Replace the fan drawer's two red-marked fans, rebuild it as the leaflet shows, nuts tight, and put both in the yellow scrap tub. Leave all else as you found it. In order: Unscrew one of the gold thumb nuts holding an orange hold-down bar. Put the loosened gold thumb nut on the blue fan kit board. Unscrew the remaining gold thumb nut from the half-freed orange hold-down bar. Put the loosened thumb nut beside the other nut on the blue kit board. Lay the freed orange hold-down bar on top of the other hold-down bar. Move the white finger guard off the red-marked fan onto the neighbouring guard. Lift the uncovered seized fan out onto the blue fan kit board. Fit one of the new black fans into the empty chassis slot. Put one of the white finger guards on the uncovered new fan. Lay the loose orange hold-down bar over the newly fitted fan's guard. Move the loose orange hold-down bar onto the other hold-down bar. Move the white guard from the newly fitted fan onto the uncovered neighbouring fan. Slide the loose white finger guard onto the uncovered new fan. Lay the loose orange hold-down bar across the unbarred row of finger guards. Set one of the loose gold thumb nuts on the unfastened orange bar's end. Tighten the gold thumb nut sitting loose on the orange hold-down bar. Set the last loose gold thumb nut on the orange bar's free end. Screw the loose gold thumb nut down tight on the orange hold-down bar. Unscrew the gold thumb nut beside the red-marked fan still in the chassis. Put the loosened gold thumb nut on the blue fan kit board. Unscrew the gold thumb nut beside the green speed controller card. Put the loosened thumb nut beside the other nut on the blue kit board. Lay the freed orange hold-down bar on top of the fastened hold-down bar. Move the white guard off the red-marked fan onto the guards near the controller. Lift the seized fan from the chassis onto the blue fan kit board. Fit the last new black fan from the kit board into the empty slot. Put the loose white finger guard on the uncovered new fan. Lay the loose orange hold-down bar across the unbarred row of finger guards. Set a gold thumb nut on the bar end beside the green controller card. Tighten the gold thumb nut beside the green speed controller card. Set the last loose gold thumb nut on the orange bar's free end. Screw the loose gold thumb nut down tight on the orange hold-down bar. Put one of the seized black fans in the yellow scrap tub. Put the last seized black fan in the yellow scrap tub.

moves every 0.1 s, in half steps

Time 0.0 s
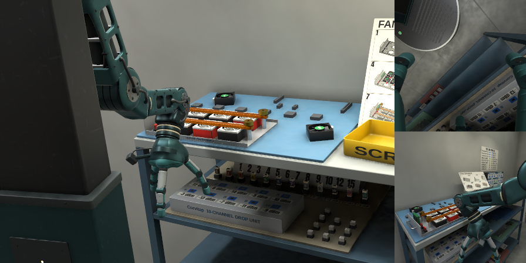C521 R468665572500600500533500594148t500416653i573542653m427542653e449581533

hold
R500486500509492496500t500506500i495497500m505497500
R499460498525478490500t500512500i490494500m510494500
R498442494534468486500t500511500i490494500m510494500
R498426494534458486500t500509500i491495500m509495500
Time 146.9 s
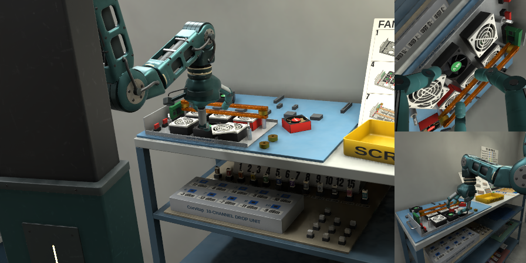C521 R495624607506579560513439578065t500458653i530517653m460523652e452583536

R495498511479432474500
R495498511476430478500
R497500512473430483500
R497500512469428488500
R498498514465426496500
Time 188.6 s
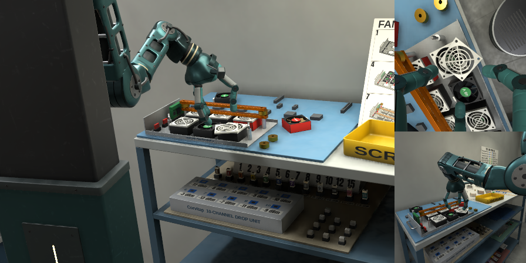C521 R500623603520598501402520498077t500453652i540523652m460523652e449582541

R546508462497522472500
R526508479498512484500
hold
hold
hold
hold
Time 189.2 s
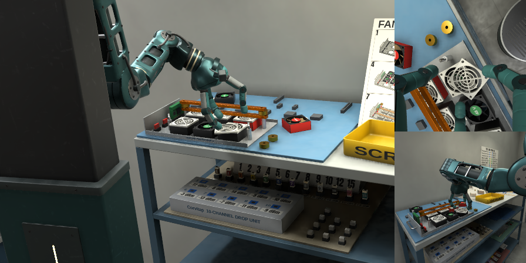C521 R507624598532595497406533508077t500453652i540523652m460523652e448583540

R498510501
R498520501
R498524501
R498522501
R500514500
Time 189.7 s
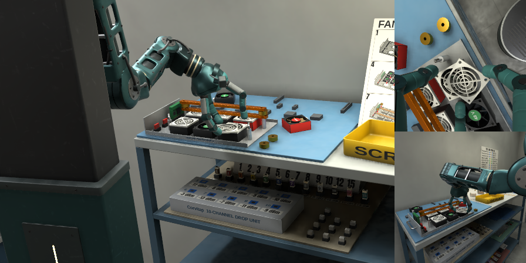C521 R507628598532595497406532508077t500453652i540523652m460523652e448583540

hold
hold
R500500500
Ri496497500m504498500
hold
hold
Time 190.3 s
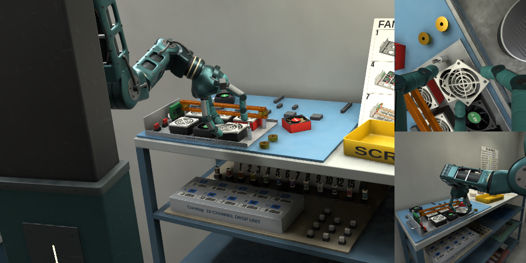C521 R507630598532595497406532508073t500453652i538522652m462522652e448583540

Ri496498500m504498500
hold
Rm503498501
Ri497498500
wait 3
R500494500
R500486500
R500488500
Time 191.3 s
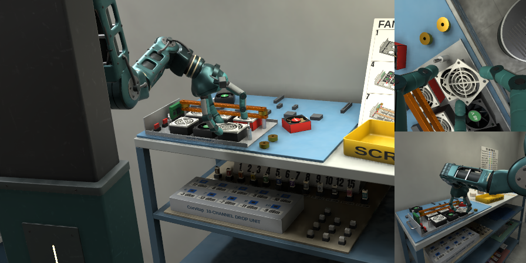C521 R507628598532595497406532508071t500453652i537521653m463521653e448583540

hold
hold
hold
R486490515500516497500
R472484533500532497500
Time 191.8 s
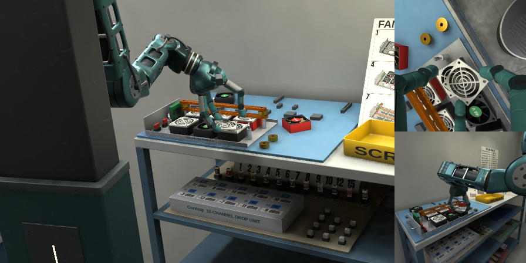C521 R505626600533594495407533515071t500453652i536521653m463521653e449582541

R452488557498550494500
R443498568497560492500
R450508558499550491500
R468518535498532494500
R485516513499516498500
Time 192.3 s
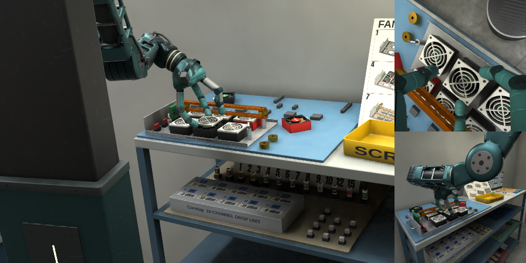C521 R494628612534592481421539547071t500453652i536521653m463521653e450574566

hold
hold
hold
R501502502500498500500
R501502502499498498500
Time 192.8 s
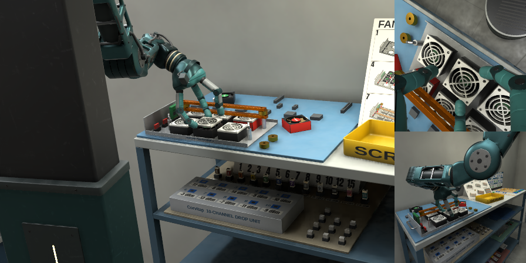C521 R494628612534592480422539549071t500453652i536521653m463521653e450573568

R502504499
R500506497
R500508497
R500510500
hold
